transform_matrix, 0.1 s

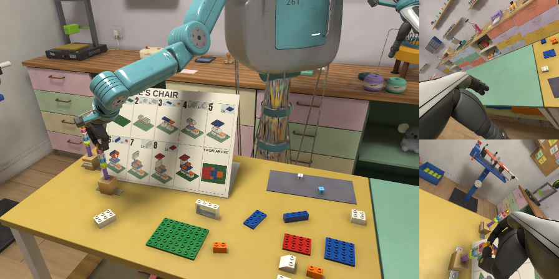R 234 -699 148, 0 0 -100, -92 -40 0, 2, tips 17 34 106, 18 59 108, 6 45 62. L 400 171 349, 0 0 -100, -100 0 0, 96, tips 15 12 123, 21 -106 124, 4 -106 125. Base. Camera 1033 -637 580, -83 27 -49, 32 95 -2
right matrix: 0.396 -0.918 0.000 0.234 -0.918 -0.396 0.003 -0.699 -0.002 -0.001 -1.000 0.148; gripper: 0.002; thumb: 0.017 0.034 0.106; index: 0.018 0.059 0.108; middle: 0.006 0.045 0.062
left matrix: 0.000 -1.000 0.000 0.400 -1.000 0.000 0.000 0.171 0.000 0.000 -1.000 0.349; gripper: 0.096; thumb: 0.015 0.012 0.123; index: 0.021 -0.106 0.124; middle: 0.004 -0.106 0.125
base: 0.000 0.000 0.000

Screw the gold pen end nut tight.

right matrix: 0.603 -0.798 -0.001 0.234 -0.798 -0.603 0.002 -0.700 -0.002 -0.001 -1.000 0.147; gripper: 0.003; thumb: 0.017 0.033 0.106; index: 0.019 0.060 0.107; middle: 0.006 0.044 0.063
